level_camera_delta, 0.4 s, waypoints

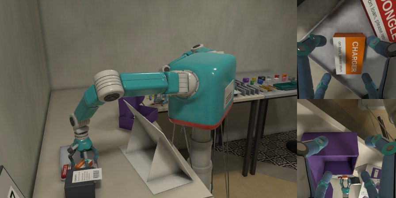R 52 611 1663, -26 85 -46, 32 -38 -87, 80, tips 0 -47 123, 46 0 123, 0 46 123, -47 0 123. L -304 680 1047, 0 100 1, -91 0 -42, 86, tips 0 49 123, 49 0 123, 0 -49 123, -49 0 123. Base. Camera 1538, 0 34 94, 100 1 0

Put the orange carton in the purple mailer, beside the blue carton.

R500500500500500500499t500500500i500500500m500500499r500500500 L500514501500500501499t500500500i500500500m500500500r500500500 B500500500
